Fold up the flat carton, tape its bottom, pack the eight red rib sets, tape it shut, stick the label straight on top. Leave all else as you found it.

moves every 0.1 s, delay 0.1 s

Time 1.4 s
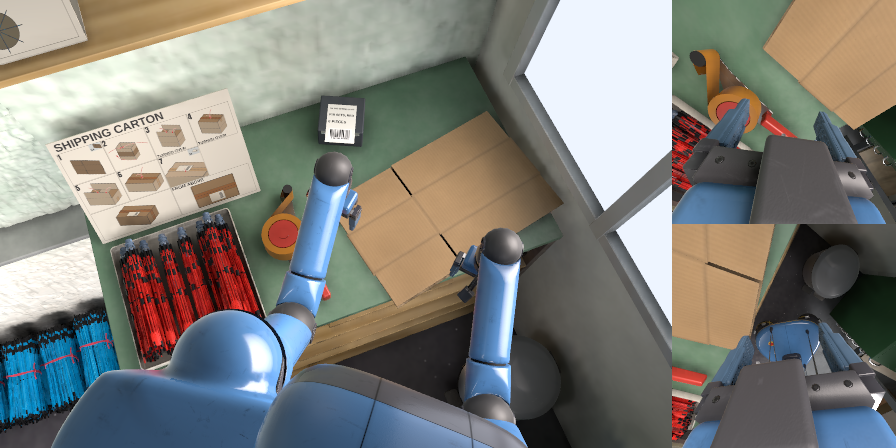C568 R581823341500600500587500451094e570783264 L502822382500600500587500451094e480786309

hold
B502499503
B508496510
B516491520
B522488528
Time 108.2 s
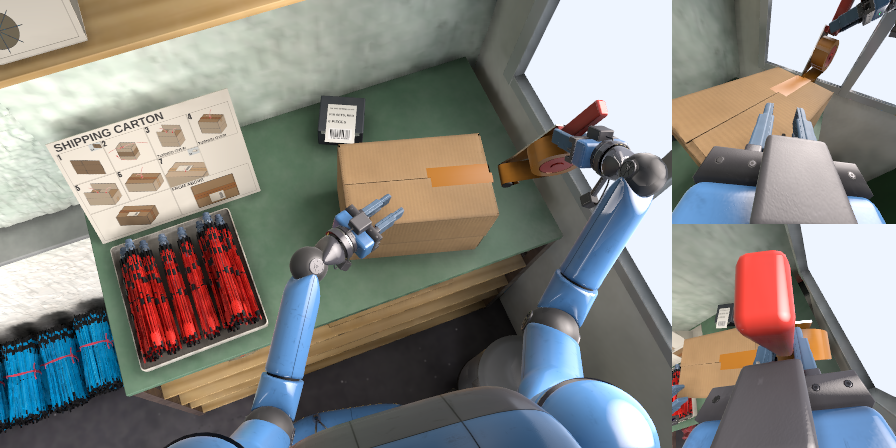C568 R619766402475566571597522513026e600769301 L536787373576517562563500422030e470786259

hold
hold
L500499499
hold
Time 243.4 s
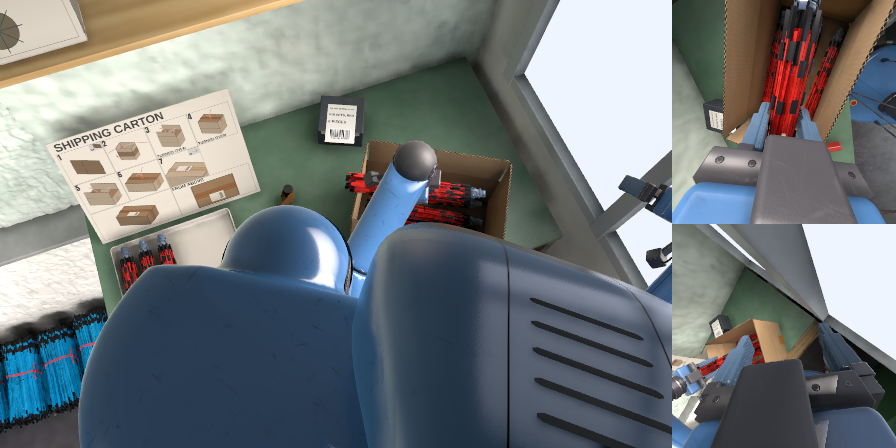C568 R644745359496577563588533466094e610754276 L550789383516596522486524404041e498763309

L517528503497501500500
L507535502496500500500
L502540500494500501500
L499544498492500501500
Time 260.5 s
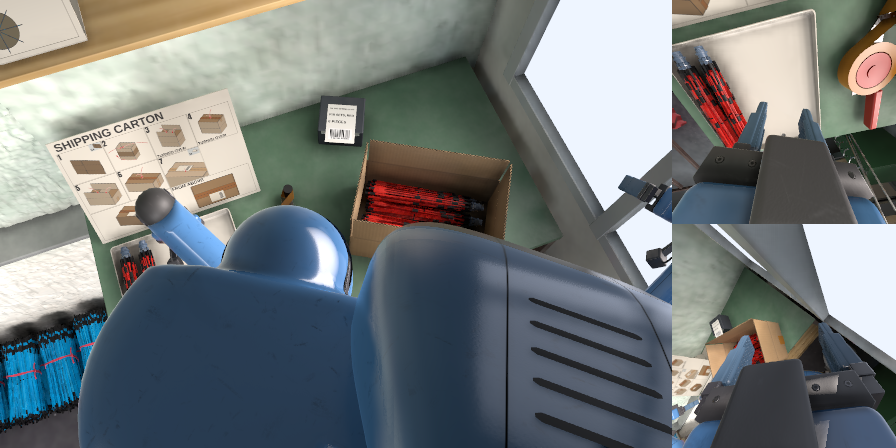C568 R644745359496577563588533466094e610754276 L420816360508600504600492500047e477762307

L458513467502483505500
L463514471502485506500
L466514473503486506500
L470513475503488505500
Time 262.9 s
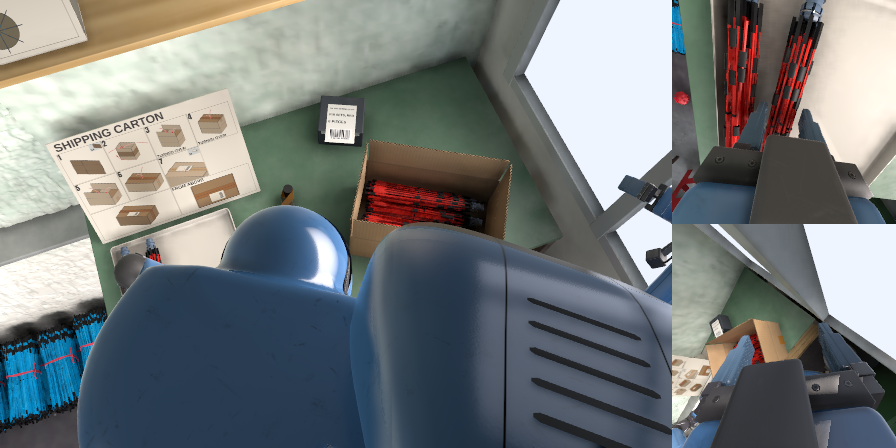C568 R644745359496577563588533466094e610754276 L397848345496599511593500537047e467761306

L500507500
hold
hold
L500500500500500500460
L500500500500500500460
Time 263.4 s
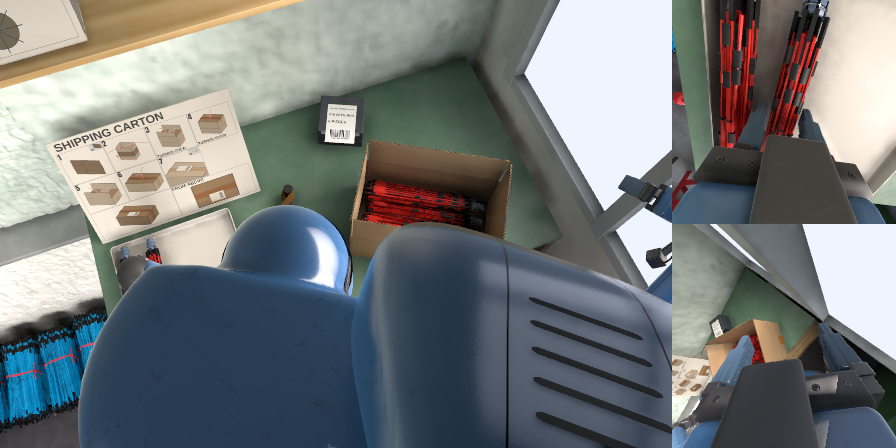C568 R644745359496577563588533466094e610754276 L397851345496599511593500537047e466760307

L500500500500500500460
L500500500500500500460
L500500500500500500490
L500500500500500500490
L500500500500500500490
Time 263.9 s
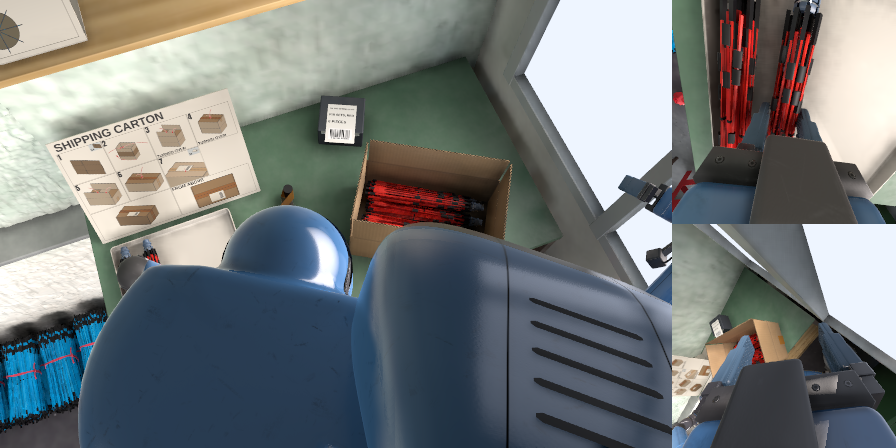C568 R644745359496577563588533466094e610754276 L397851345496599511593500537041e466760307

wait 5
L500485500
L500470500
L500464499
L503465500501501500500
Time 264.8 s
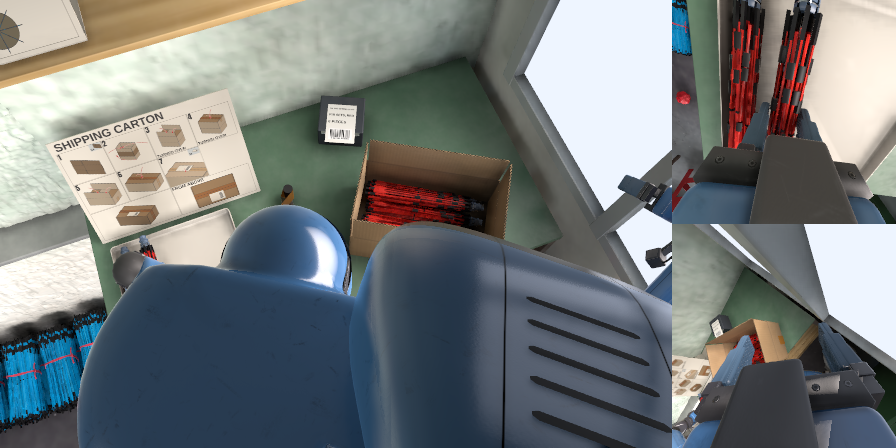C568 R644745359496577563588533466094e610754276 L397845345495599511593500537041e468761306

L518469507503508502500
L535474514504516503500
L545477520505521505500
L551478523505523506500
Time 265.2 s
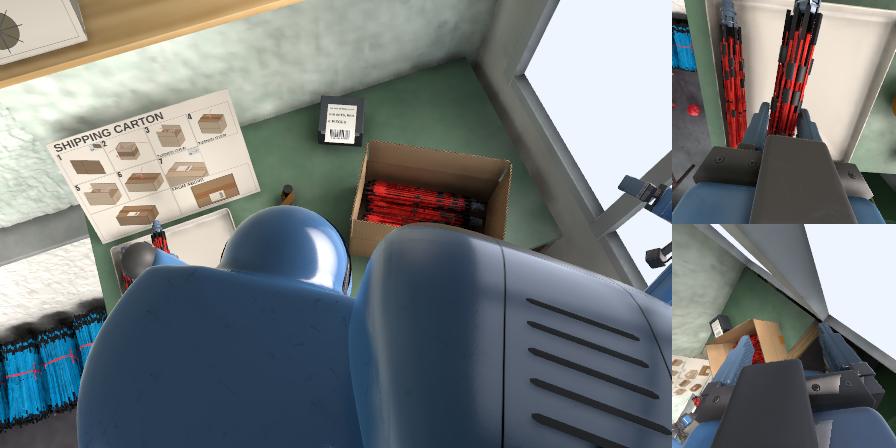C568 R644745359496577563588533466094e610754276 L407829349494598516598503522041e479763301

L552478526503523506500
L550478529501521506500
L548478530500518506500
L548479530499515506500
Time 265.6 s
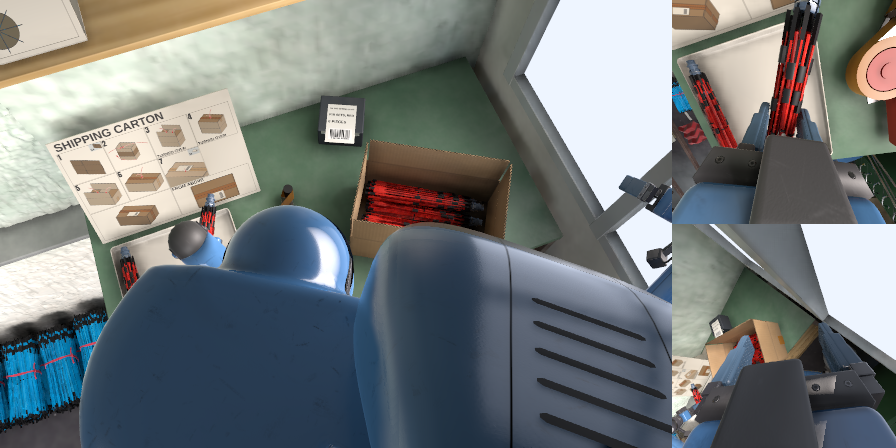C568 R644745359496577563588533466094e610754276 L430819360490597522599512490041e493764293

L550479528498512506500
L551478525499511505500
L553476521500510505500
L554475517500509505500
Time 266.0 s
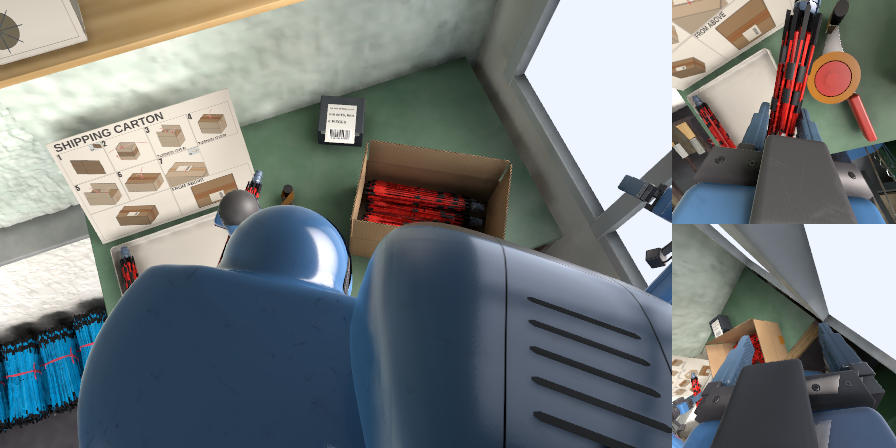C568 R644745359496577563588533466094e610754276 L449811370485596522594520474041e494764287

L555476512501508504500
L555475508502508503500
L556475503503509502500
L557475499503510501500
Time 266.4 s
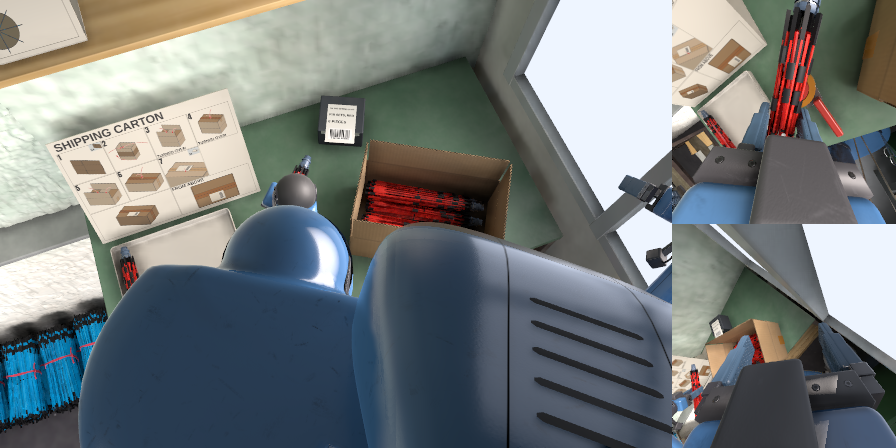C568 R644745359496577563588533466094e610754276 L476798376481595526588529461041e490763283

L557476494502512500500
L557477491502513500500
L558479489502516500500
L559481488500519500500
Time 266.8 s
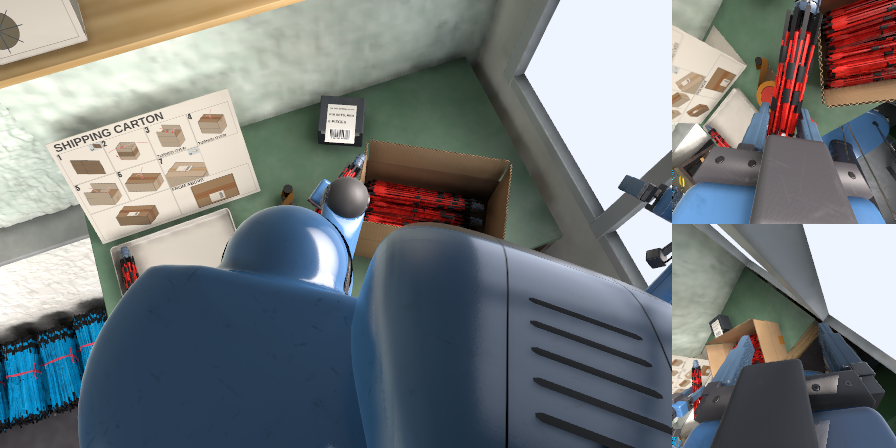C568 R644745359496577563588533466094e610754276 L501788372485593533579532447041e486763283

L559485488498523499500
L558490491497528499500
L552497498497530501500
L545503506496530502500
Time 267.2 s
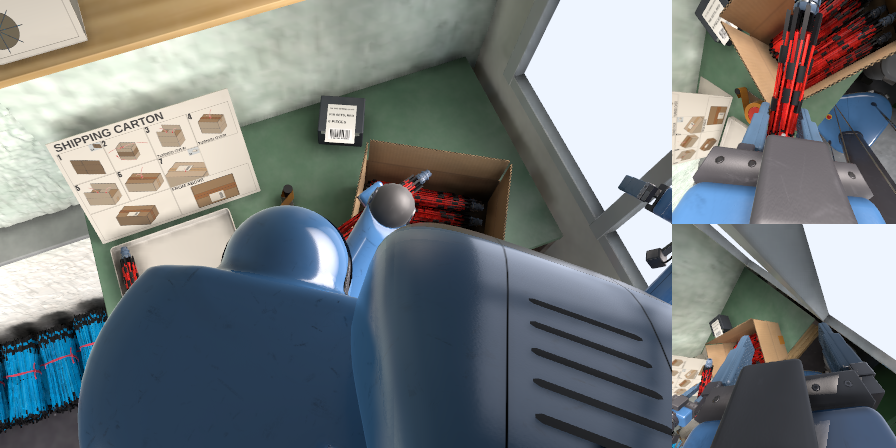C568 R644745359496577563588533466094e610754276 L524782368495594535558531425041e485764289

L538506516496530501500
L532507524497530500500
L527508530497529500500
L525510532498528500500
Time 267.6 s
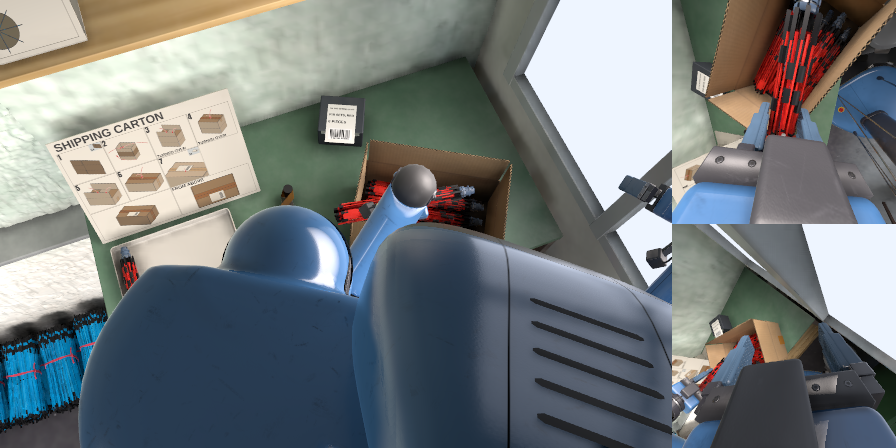C568 R644745359496577563588533466094e610754276 L542785375509596528512527404041e493764300

L526511529499522500500
L528513523499515500500
L527518514499508501500
L522524506498503501500
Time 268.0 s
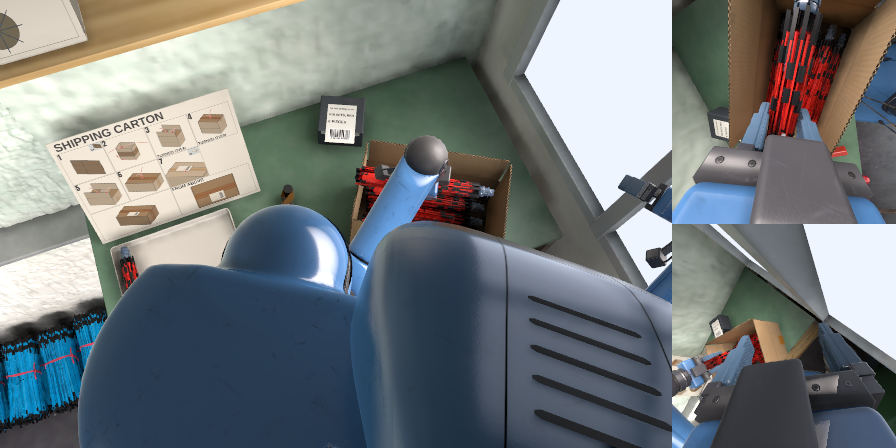C568 R644745359496577563588533466094e610754276 L554791387516596521483524404041e501762312

L512531501496500500500
L504536499495499500500
L500542499494500501500
L499546499492500501500
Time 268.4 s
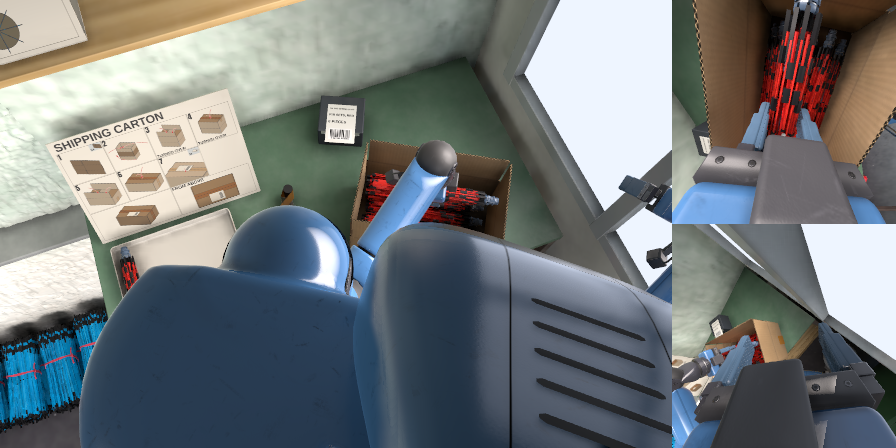C568 R644745359496577563588533466094e610754276 L559804388515598515482518403041e504761315

L499547499490500502500
L500545498489500502500
L500537499493500501500
L499529499497500501500
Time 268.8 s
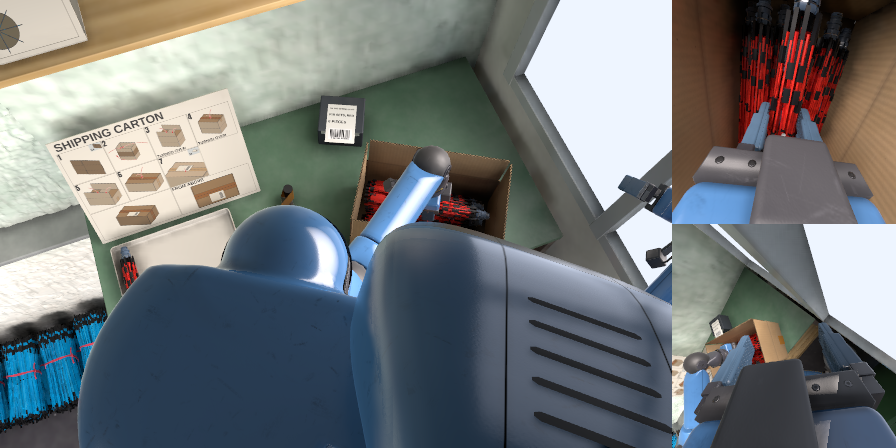C568 R644745359496577563588533466094e610754276 L559827387512599499481501402041e507759321

L499525499
L500521500
L500512499
L499504500
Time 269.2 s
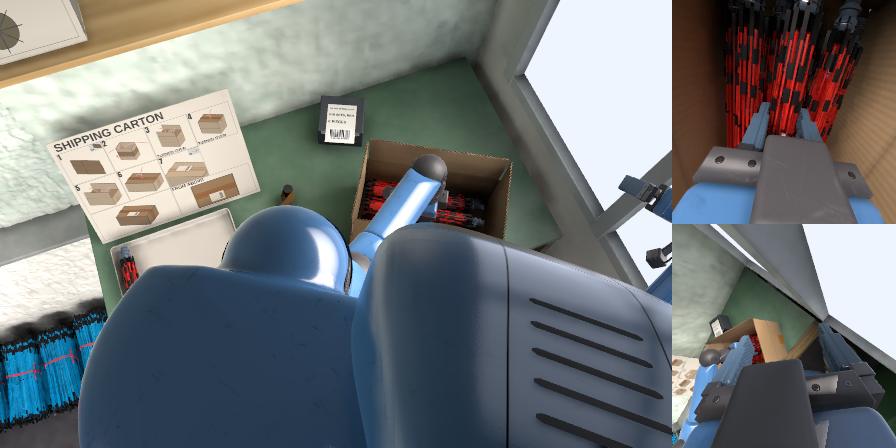C568 R644745358496577563588533466094e610754276 L559837387512599498481500402041e509757325

hold
hold
L500500501
hold
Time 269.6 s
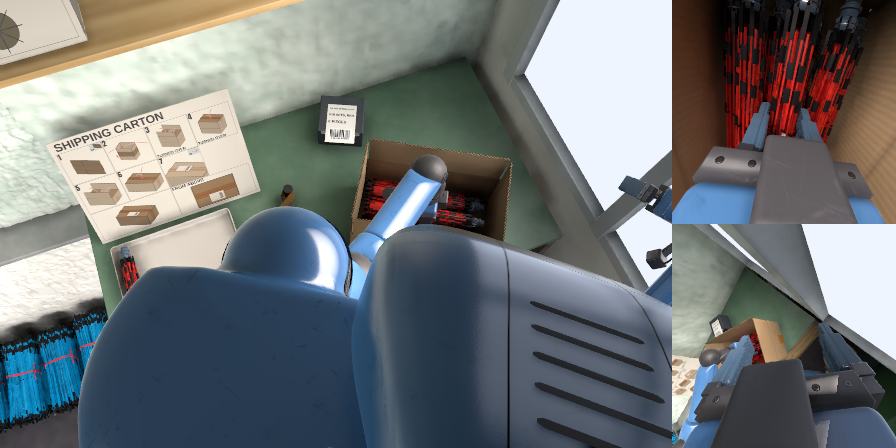C568 R644745358496577563588533466094e610754276 L559837387512599498481500402041e509757325

hold
hold
L500500500
hold
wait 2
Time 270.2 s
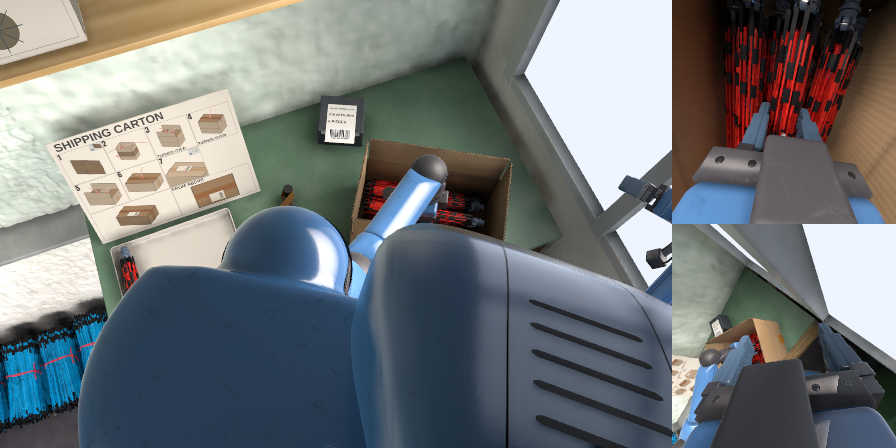C568 R644745359496577563588533466094e610754276 L559837387512599498481500402041e509757324

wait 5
L500501500500500500510
L500502500500500500506
L500503500
hold
L500504500
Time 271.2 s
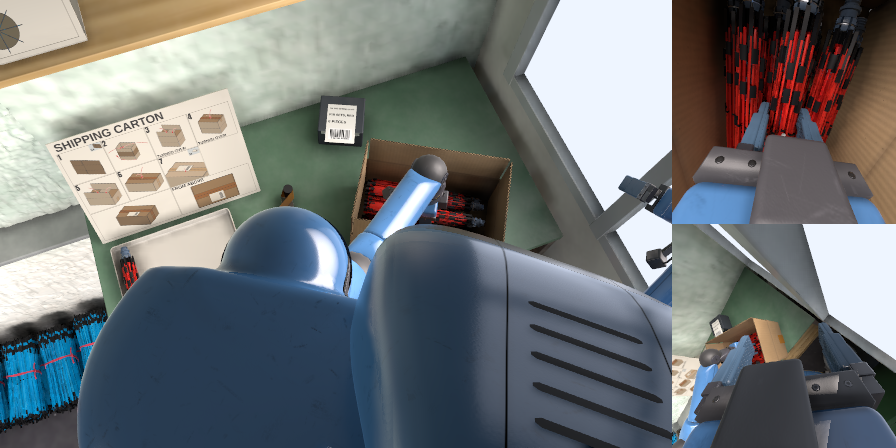C568 R644745358496577563588533466094e610754276 L559836387512599498482500402047e509757325

hold
L500495500
L500473500501500499500
L500453501504500498500
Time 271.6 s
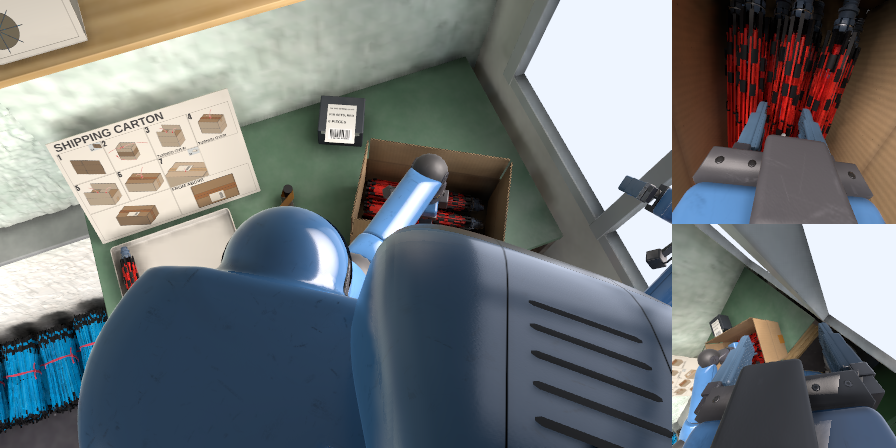C568 R644745359496577563588533466094e610754276 L559834387512599498481501402047e509757324

L499446500508500498500
L500446499511500498500
L500446499511500499500
L490451501507497499500
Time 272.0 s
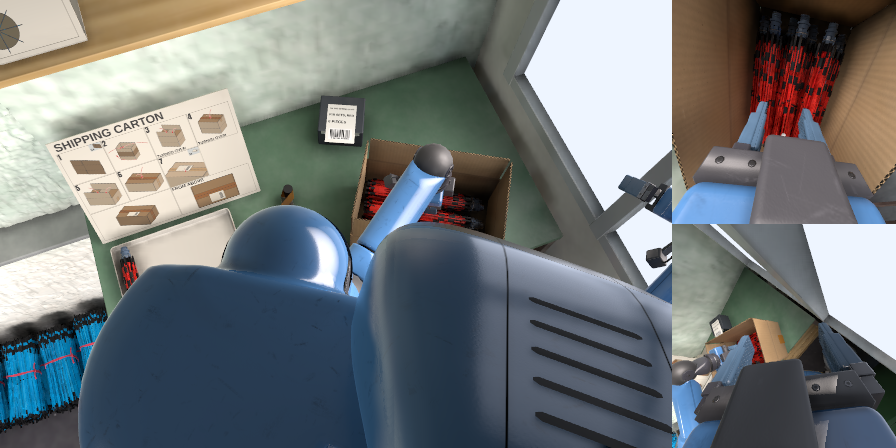C568 R644745359496577563588533466094e610754276 L559810387515598512482515403047e504760317

L469461502501491498500
L452470502497486498500
L445474500496485498500
L443479498497484499500
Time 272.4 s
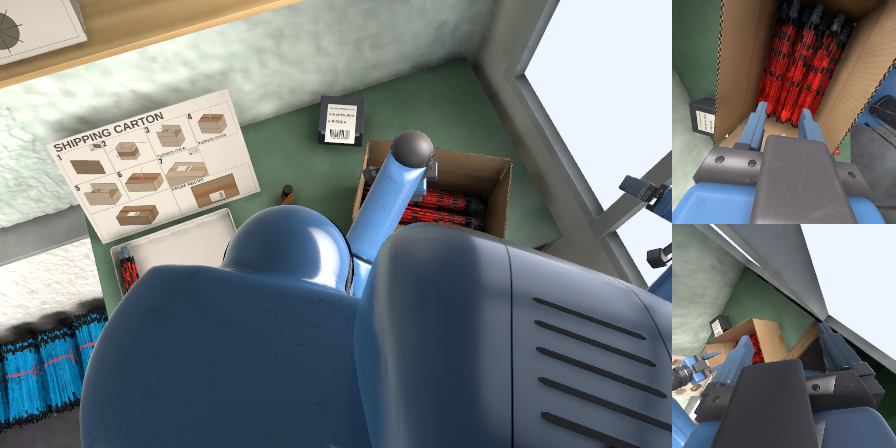C568 R644745359496577563588533466094e610754276 L544794388515598516497516401047e500762313

L442484496497483499500
L441490494497482499500
L440496493497481499500
L440501493497481499500
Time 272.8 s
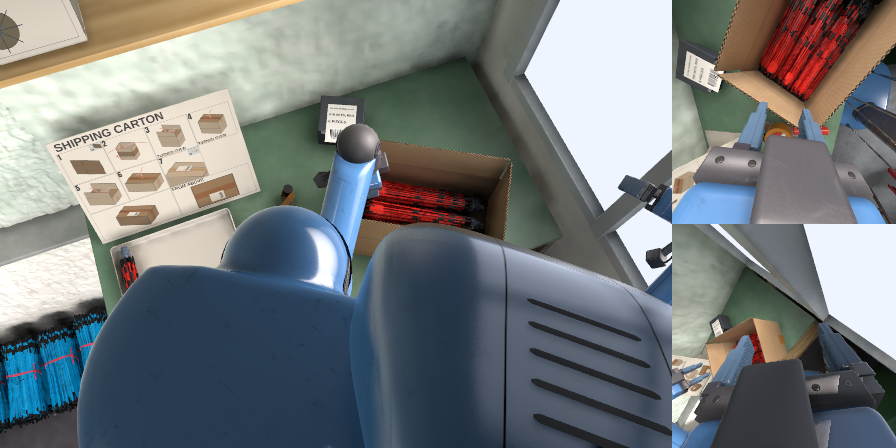C568 R644745359496577563588533466094e610754276 L518788387514598515523512403047e493763308

L440507492498480500500
L440511490498479500500
L441513488497479500500
L442515487497479500500
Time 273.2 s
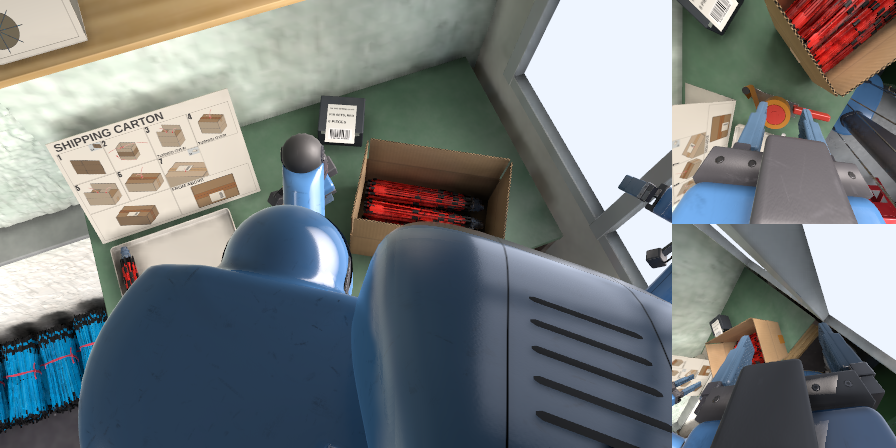C568 R644745359496577563588533466094e610754276 L492791383511598515551508415047e489764301

L443517485497479500500
L444518484497479500500
L444519483497479500500
L444519481497478500500
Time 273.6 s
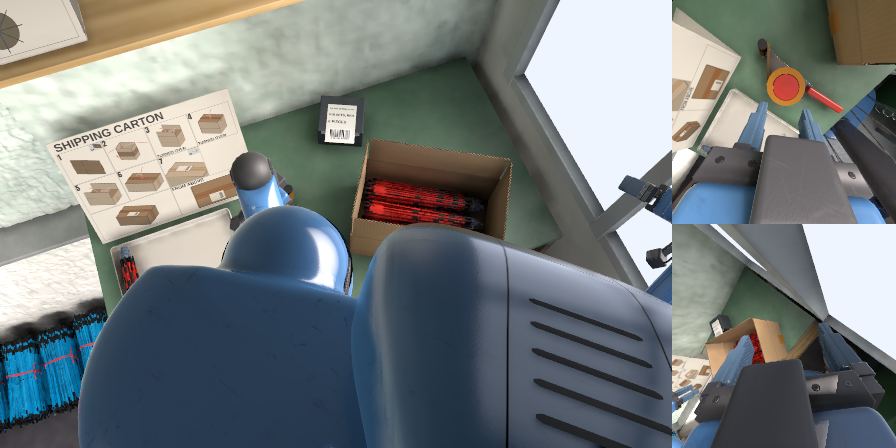C568 R644745359496577563588533466094e610754276 L467799377508599514576503435047e489764297

L445518478497478500500
L446517477497479500500
L446517476497479500500
L446516476497480501500
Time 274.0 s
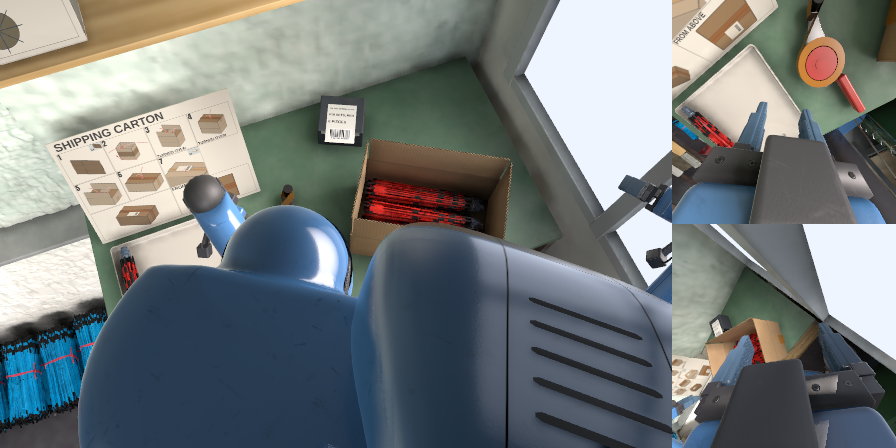C568 R644745359496577563588533466094e610754276 L443807368505599511593500462047e488764298

L446516475497480500500
L447515474498480500500
L447515473499481500500
L447515472499481500500
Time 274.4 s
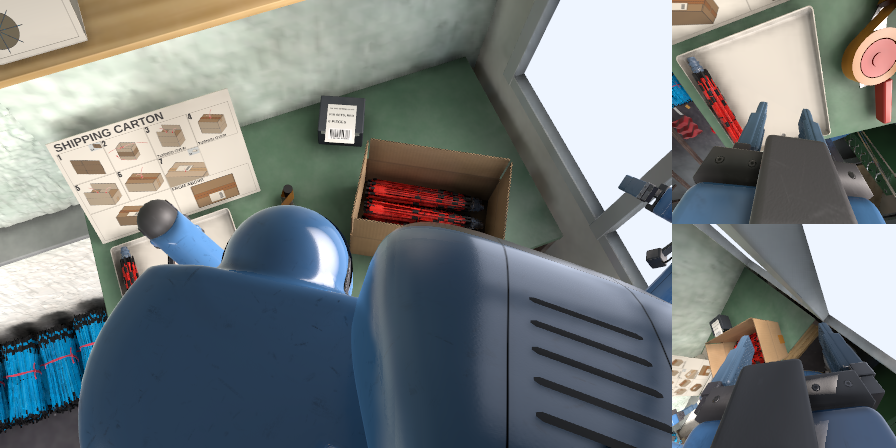C568 R644745359496577563588533466094e610754276 L419814357503600509600498491047e481763302

L447515471499481501500
L451514472500483502500
L457513475501485502500
L462513478501487502500
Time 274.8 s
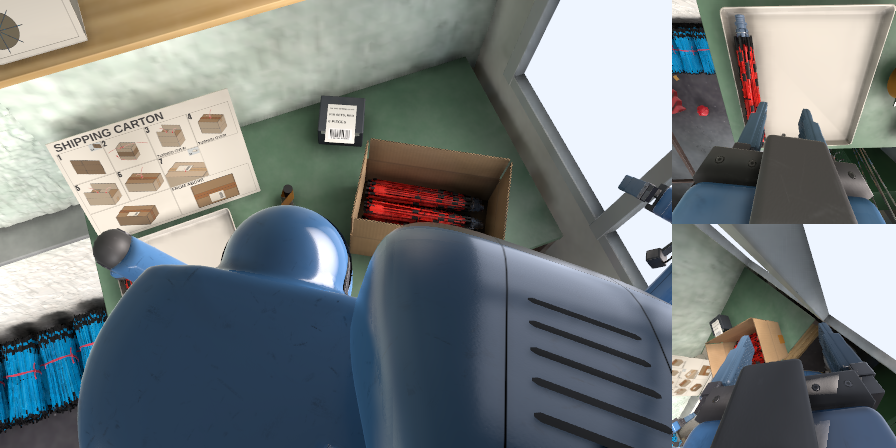C568 R644745359496577563588533466094e610754276 L397820345500600510598498518047e471762305

L464513479501488502500
L471510483501490502500
L486504491
hold
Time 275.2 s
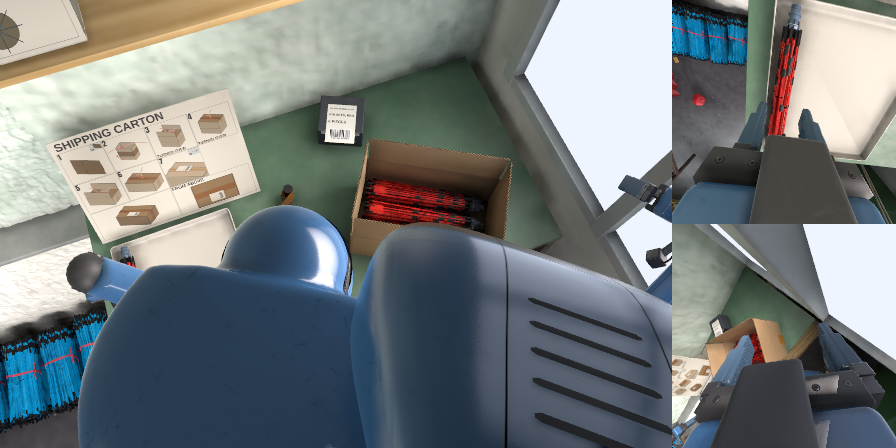C568 R644745359496577563588533466094e610754276 L384825338497599511595500533047e461759305

hold
L501513502
L501526505500499500500
L501530505
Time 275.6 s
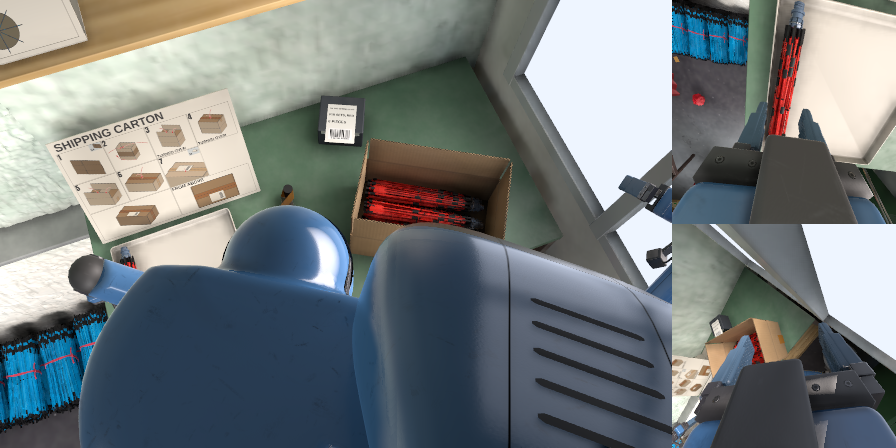C568 R644745359496577563588533466094e610754276 L384830338496599511594500534047e461759305

R499499500 L500529505500499500500
L501526503
L501520501
L505512501
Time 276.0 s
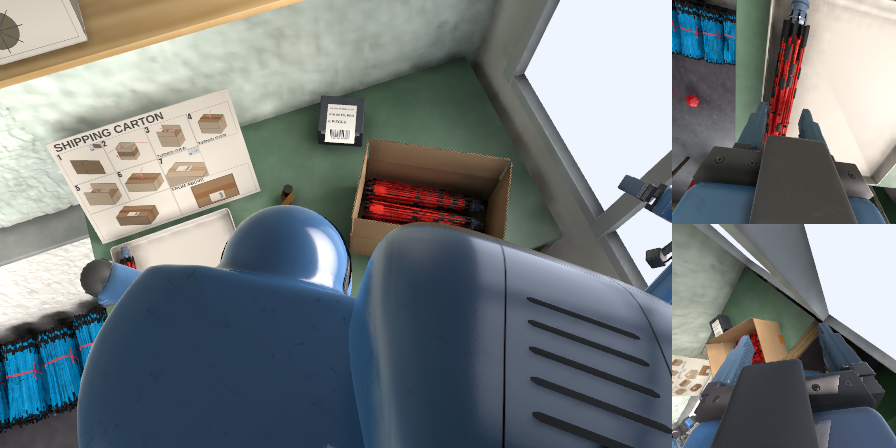C568 R644745359496577563588533466094e610754276 L384842340496599511594500535047e457757307

L509504502
L511500503
L509500503
L501500501
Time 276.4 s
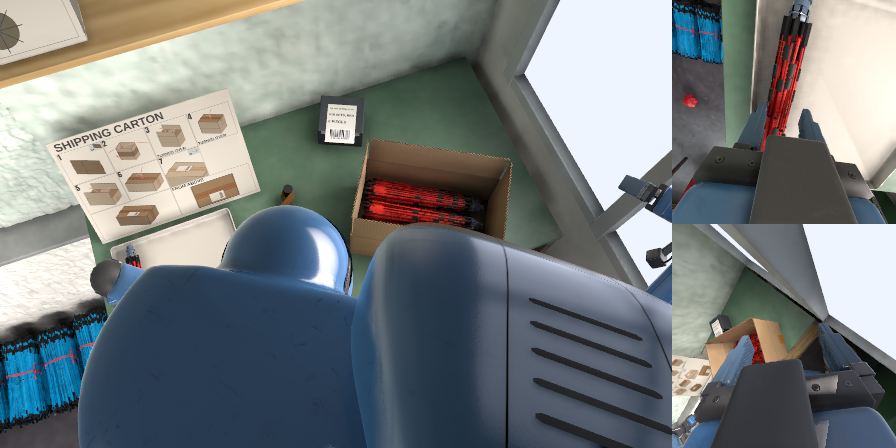C568 R644745359496577563588533466094e610754276 L388844341496599511594500535047e459758307

L493502498
L493507498
L497513499
L500515499
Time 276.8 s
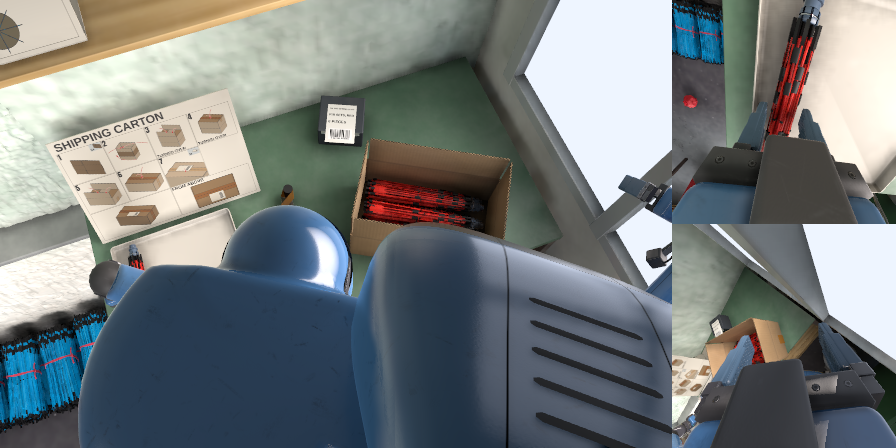C568 R644745359496577563588533466094e610754276 L386845341496599511594500535047e458757308

L501513500
L500507500
L500502500
hold
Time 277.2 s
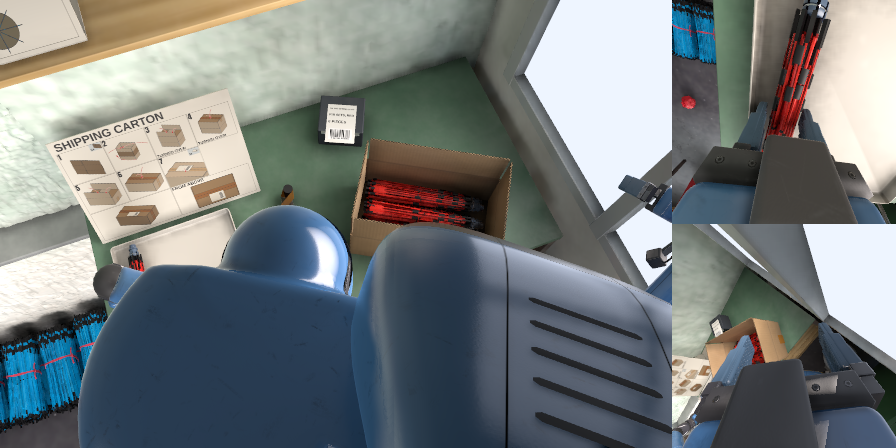C568 R644745359496577563588533466094e610754276 L386851341496599511594500535047e455756309

hold
L500500500500500500460
L500500500500500500460
L500500500500500500460
hold
L500500500500500500490
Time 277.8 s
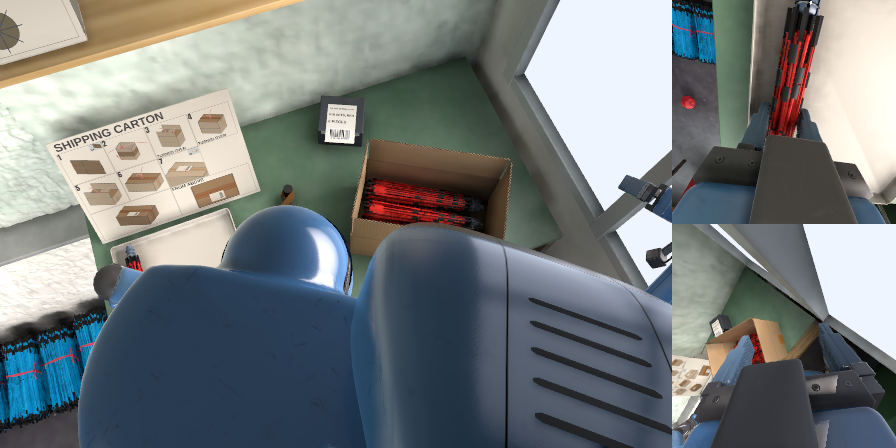C568 R644745359496577563588533466094e610754276 L386851341496599511594500535041e455756309

L500500500500500500490
L500500500500500500490
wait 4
L500485499
L500470499
L500464500
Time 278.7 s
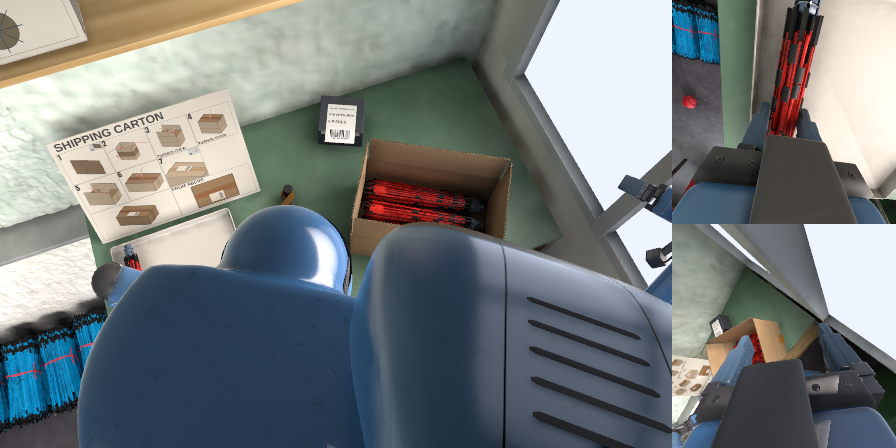C568 R644745359496577563588533466094e610754276 L386847340496599511594500535041e456757308

L503465501500501500500
L517468507502507500500
L533473514503514500500
L545476520503519500500
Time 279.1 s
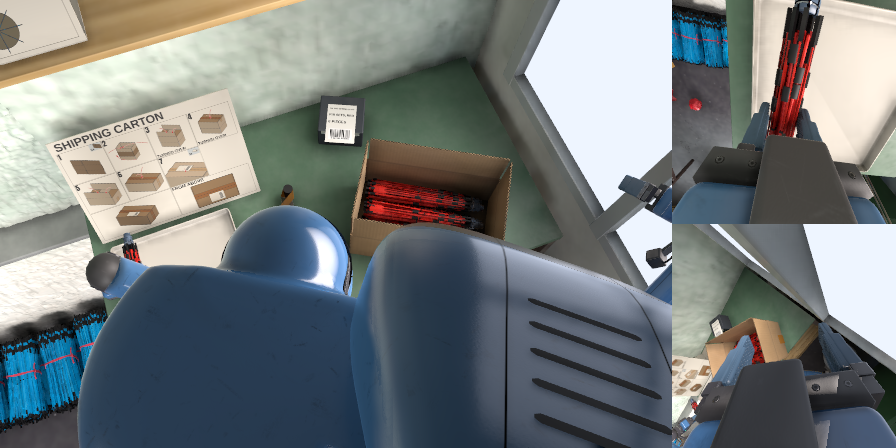C568 R644745359496577563588533466094e610754276 L391832343496599513596500528041e464760305

L551478524504521501500
L554480526505521501500
L553481527505521501500
L553481527505521501500
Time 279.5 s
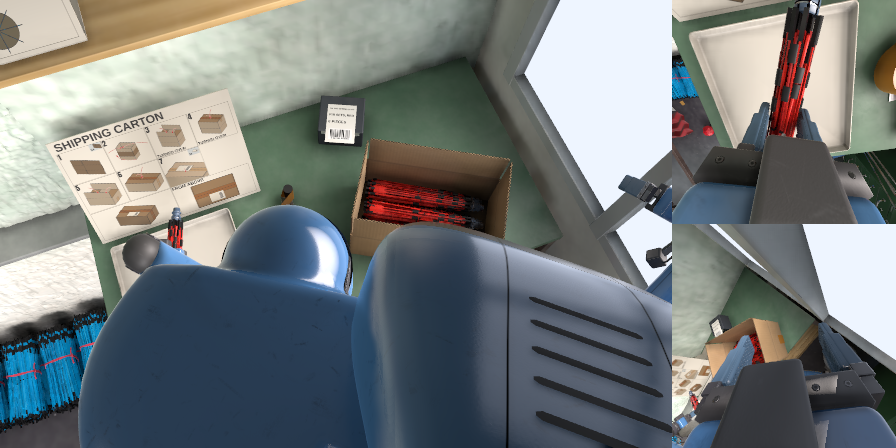C568 R644745359496577563588533466094e610754276 L414822353499598520600502497041e481763301

L553481527505520501500
L553480526505520501500
L553479525504521501500
L554478523504522501500
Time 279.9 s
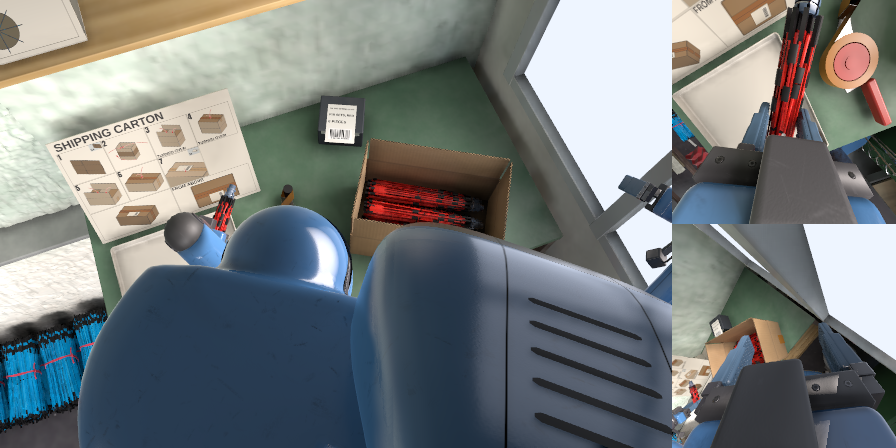C568 R644745359496577563588533466094e610754276 L437813364504597526594505467041e491764294

L555477521504522501500
L555477518504522501500
L556476516504523502500
L556476513504524502500
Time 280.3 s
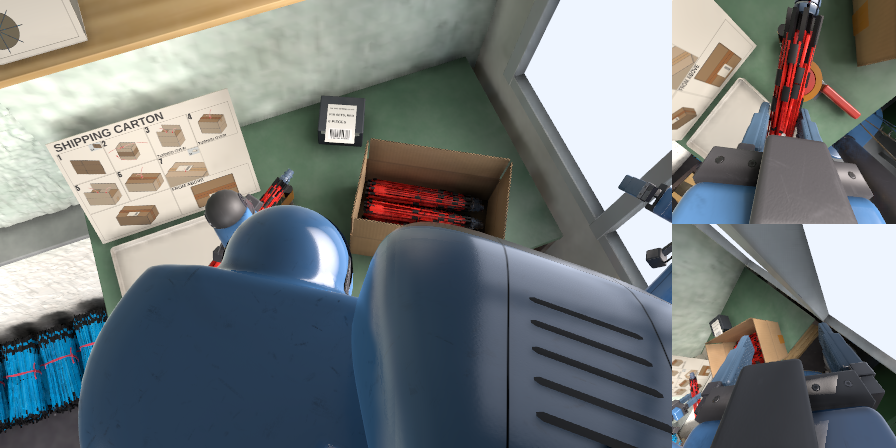C568 R644745359496577563588533466094e610754276 L461803373510595529578511438041e494764288

L557477511503525502500
L558478508502525502500
L558479506502525503500
L559481504502525503500
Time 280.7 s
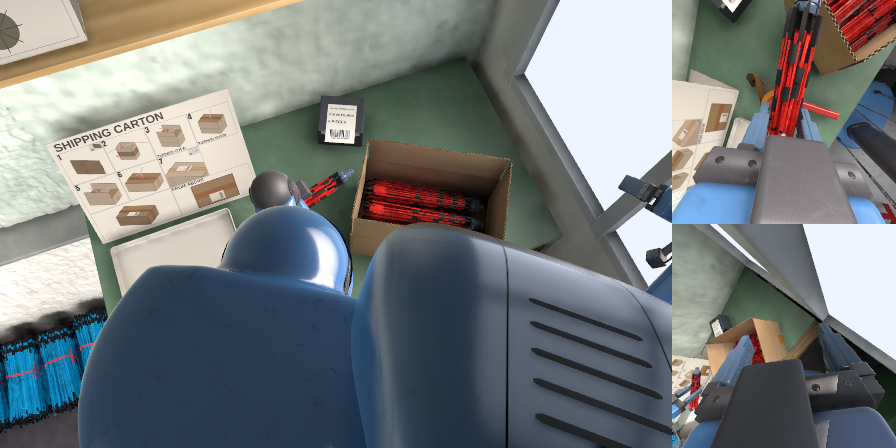C568 R644745359496577563588533466094e610754276 L487793376516595528550517415041e492763286

L560484503502524503500
L560488502502523504500
L560492501501522505500
L559495500501520504500
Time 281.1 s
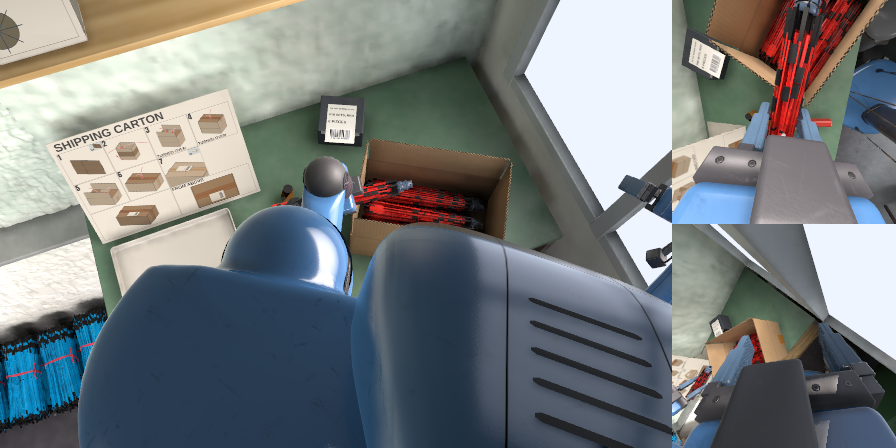C568 R644745359496577563588533466094e610754276 L513787377518595524515522404041e489764290

L556499499501517504500
L551502498501513503500
L545503498501511503500
L542504498501509503500
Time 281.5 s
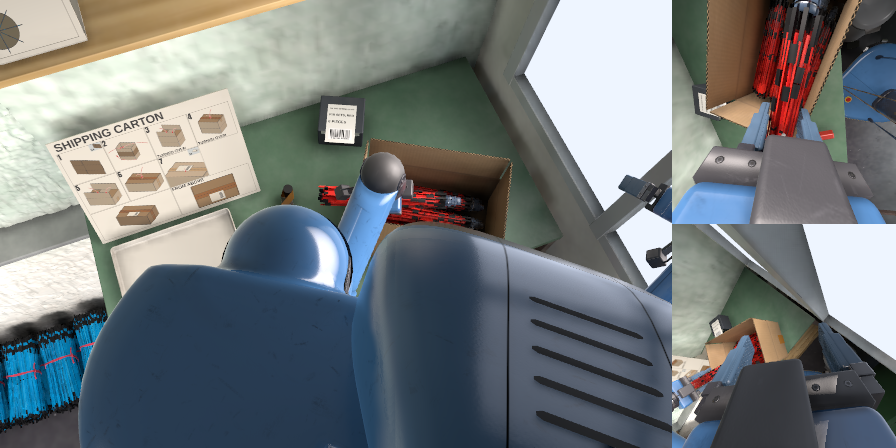C568 R644745359496577563588533466094e610754276 L536787376518596522491523403041e491764299

L542507499501508502500
L540512502501505501500
L535517506500501500500
L521524505497500500500
